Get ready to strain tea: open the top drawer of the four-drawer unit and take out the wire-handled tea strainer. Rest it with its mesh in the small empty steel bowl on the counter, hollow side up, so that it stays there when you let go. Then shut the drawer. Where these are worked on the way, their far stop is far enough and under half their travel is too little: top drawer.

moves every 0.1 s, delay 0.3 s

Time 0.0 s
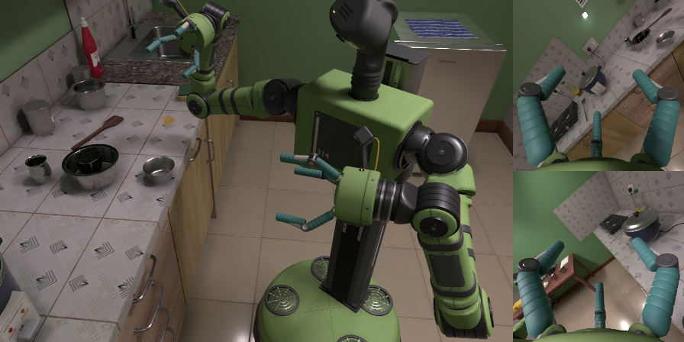C538 R450585465463507408407501538102e457649528 L511602375407507536537530588102e594661353

hold
R500502497502500499500
R499505493505499496500
R498510486509498492500
R496514479512497489500
R495518473515497487500
R495521470516496485500
R495523467515496484500
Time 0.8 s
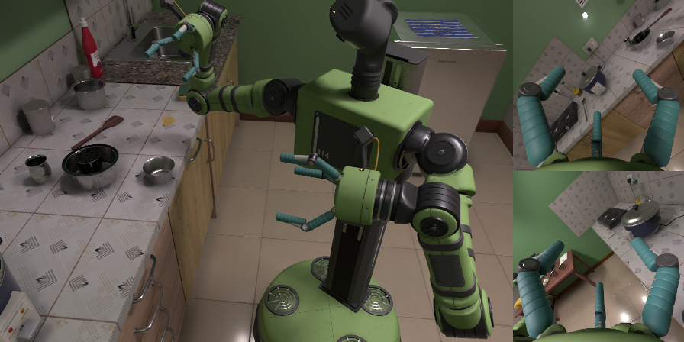C538 R450587462465516408407504536102e457646529 L511602375407507536537530588102e594661353

R494526465514495483500
R494529461512495482500
R494533459511494481500
R494537457508494480500
R494541457505493480500
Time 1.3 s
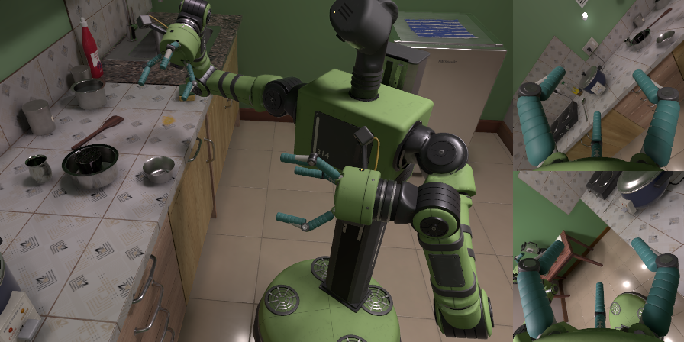C538 R447597447478544413407518533102e457633534 L511602375407507536537530588102e594661353

R495544459501493479500
R496547463497494479500
R498547468493495479500
R500547474490496480500
R503544480487498482500
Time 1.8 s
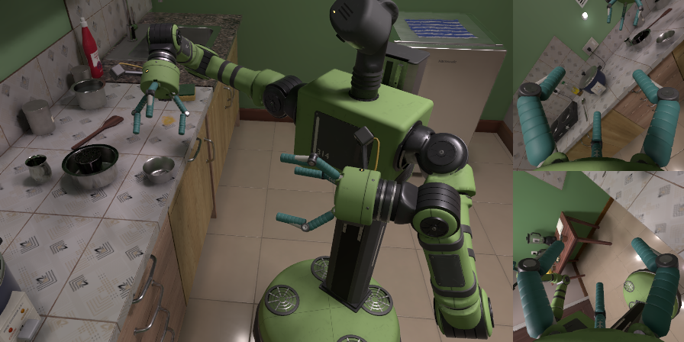C538 R445614429502556417414543527102e457619535 L511602375407507536537530588102e594661353

R505542485485501483500
R508539489484504484500e509548507
R509537491484506485495
R510536491485508485500
R511535490486510485491
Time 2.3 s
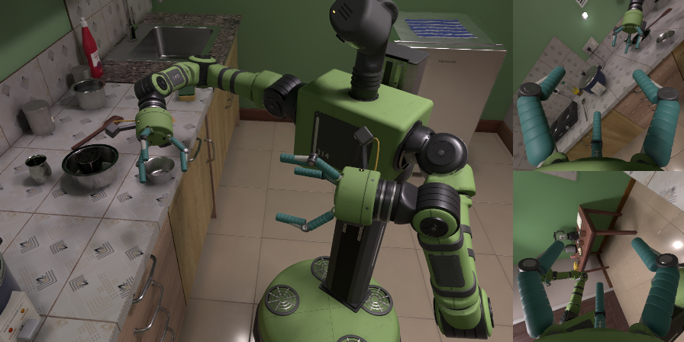C538 R446635418519539410430569515102e457626534 L511602374407507536537530588102e594661353

R512534490488512485500
R511533490489514486496
R511532491491515487500
R510531492492516487497
R509530493494517487500
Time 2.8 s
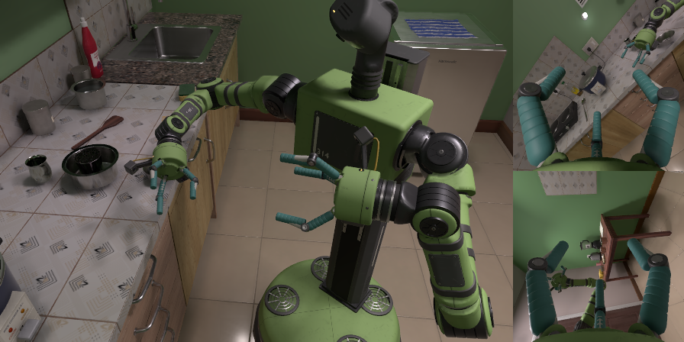C538 R451650414512514402450586506090e463647537 L511602375407507536537530588102e594661353

R507530494495517486497
R503530495497518486500
R501531496498517485500
R499532497500517485497
R499534498501516484494
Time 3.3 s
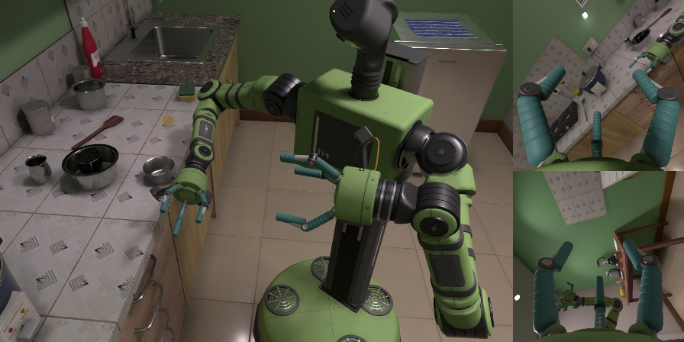C538 R455664411489503401470595507082e465650537 L511602375407507536537530588102e594661353

R498534499503516484500
R497535501504515484497
R496534502505515484500
R495533504506515484497
R494531505506516484500
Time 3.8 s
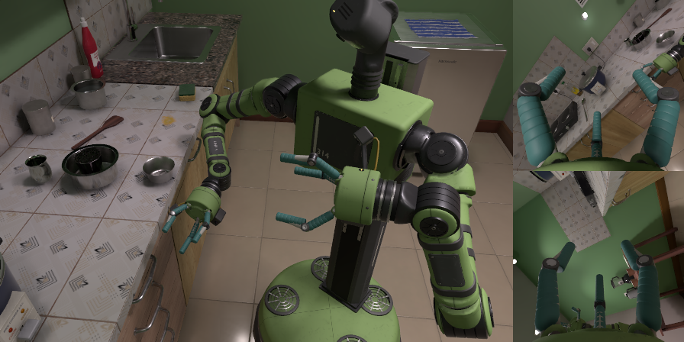C538 R455678410465510407496599512074e466659532 L511602375407507536537530588102e594661353

R494530506506516485496
R494528507505517485500
R494527509505517486497
R493525510504518486500
R492523511504518487497
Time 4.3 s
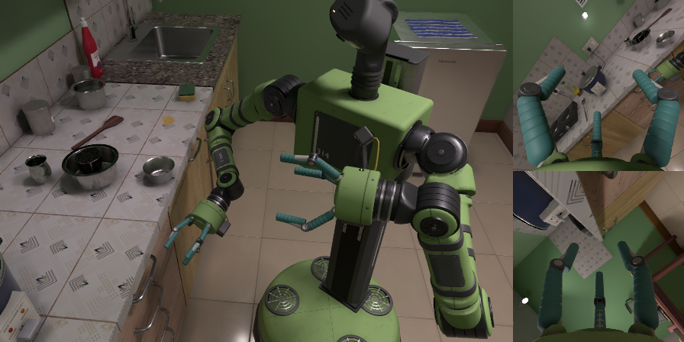C538 R452693411449528419523596518066e470669527 L511602375407507536537530588102e594661353

R492521512504519488500
R491520513503519489496
R490520514503520490500
R487519515503521490497
R486518515503521491500
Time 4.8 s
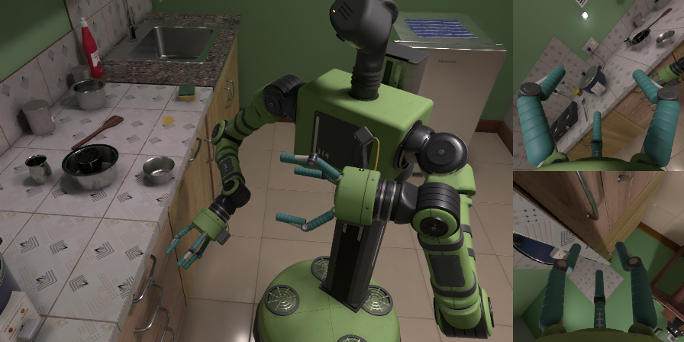C538 R449703416436544437547587514057e475677522 L511602375407507536537530588102e594661353

R484517515503521491500
R485515514502518493500
R488512511502515495500
R493508507501510497500
R497504503501505498497
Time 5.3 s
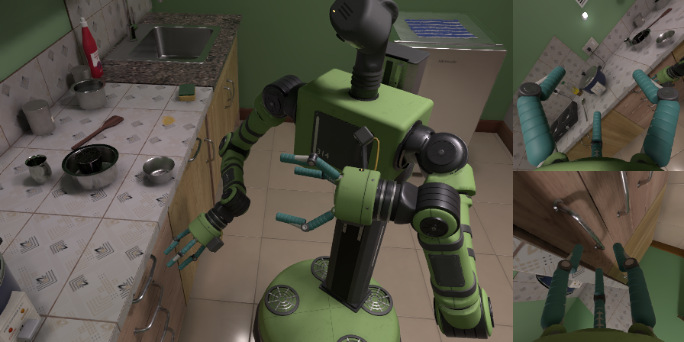C538 R443712423427557461561579500052e481685515 L511602375407507536537530588102e594661353

R499501501
hold
hold
hold
hold
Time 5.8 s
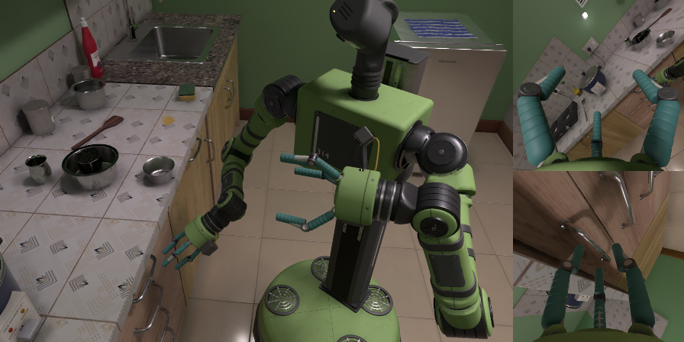C538 R440714425426560471564576495049e483687511 L511602375407507536537530588102e594661353

R492502500
R483504501500500500496
R472509500
R467513497
R469515495
R476513495
R487508496
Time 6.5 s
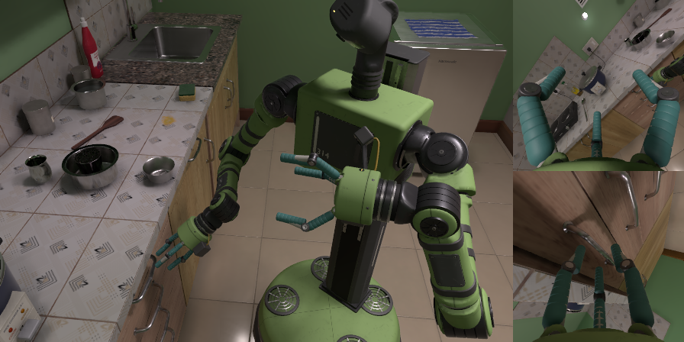C538 R434716425426560471564576495045e481686511 L511602375407507536537530588102e594661353

R495504498
hold
hold
R500500500500500500460
R500500500500500500460
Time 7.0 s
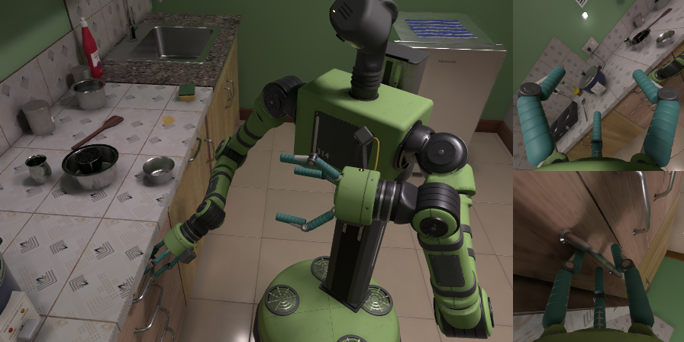C538 R426721423426560471564577495045e478685509 L511602375407507536537530588102e594661353

R500500500500500500460
R500500500500500500467
hold
hold
Re497498501
Re492495501
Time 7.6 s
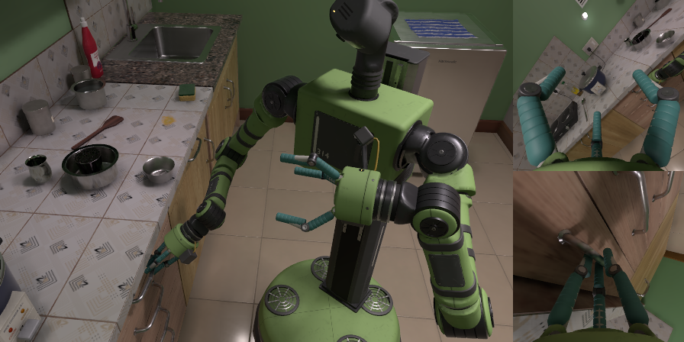C538 R426721423426561471564576496018e478685509 L511602375407507536537530588102e594661353

Re487491502
Re485490502
R505498500
R514498499
R531498497
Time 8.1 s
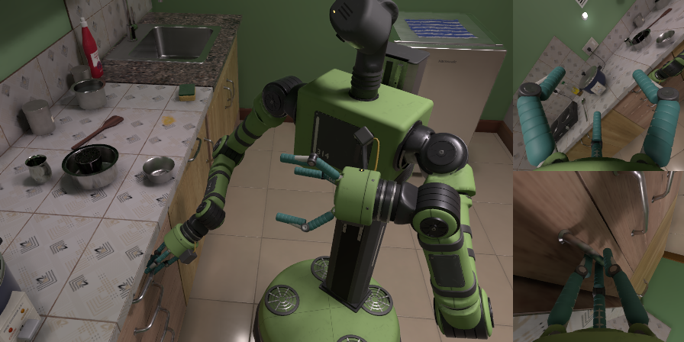C538 R426721423426561471565576497018e476684509 L511602375407507536537530588102e594661353

R548498495
R563498494
R569498493
R568498494
R567498494497501498500
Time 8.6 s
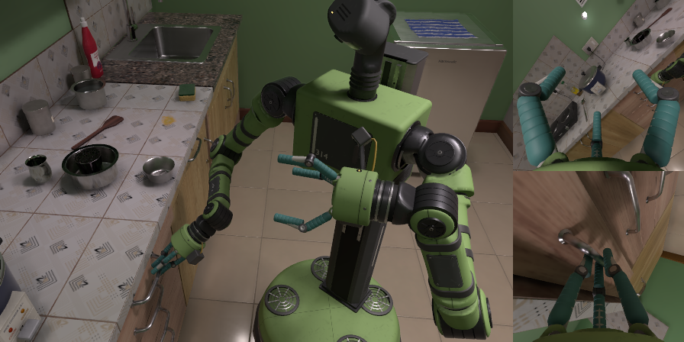C538 R433721422426561471564577497018e476684509 L510602374407507536537529588102e594661353

R567499494497501497500
R568499494497501495500
R570499494496501494500
R569499494496501492500
R569499494496501491500
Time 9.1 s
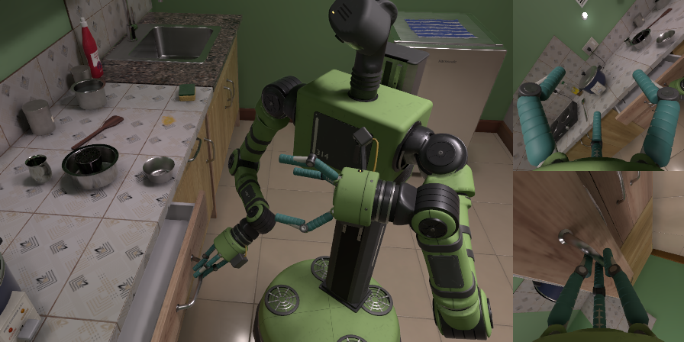C538 R463721420426561471565576497018e490693504 L511602374407507536537529588102e594661353

R569499495496501491500
R570499495496501491500e559504495
R570499495496502491500e569500499
R570500495496502490500e566496499
R570500495496502490500e548495493
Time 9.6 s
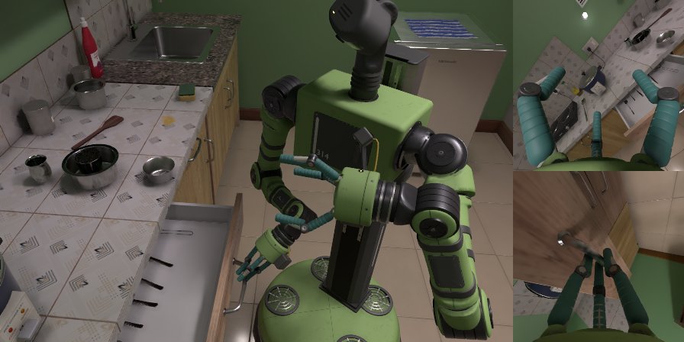C538 R493721417433568471572569497018e509699498 L511602374407507536537529588102e594661353

R567500495496502490500e536495491
R564500496496502491500e532494491
R554500497496502492500
R542500498496502494500e518495495
R526500500e508498496
